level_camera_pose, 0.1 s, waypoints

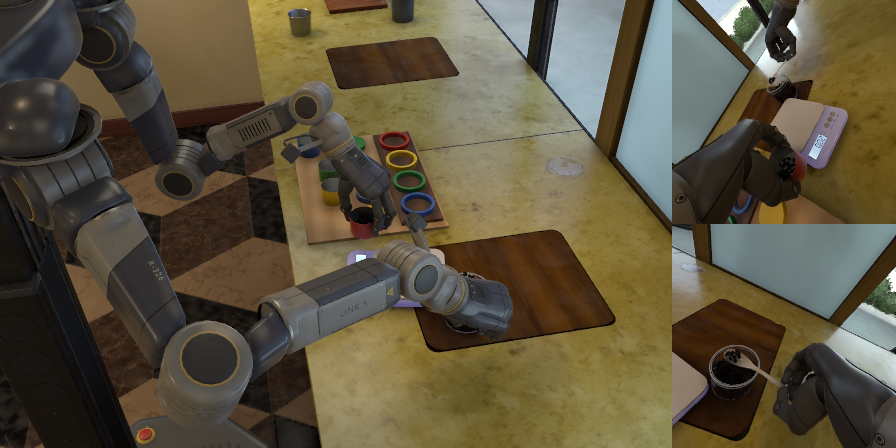R 181 809 734, 3 97 26, 99 -5 9, 0, tips 18 35 106, 19 54 108, 5 34 95, -10 42 59, -22 40 53. L 14 808 992, 1 100 0, -82 1 58, 46, tips 15 -15 124, 24 -75 126, 7 -75 126, -10 -41 57, -21 -40 52. Base. Camera 887, -3 63 77, 100 5 0
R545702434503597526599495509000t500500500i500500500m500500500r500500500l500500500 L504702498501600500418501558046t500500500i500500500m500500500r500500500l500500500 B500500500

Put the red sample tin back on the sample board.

R545702434503597524599495509001t500504498i501497498 L493704514500600500420500559031t501488499i499507499m500506499 B499500500
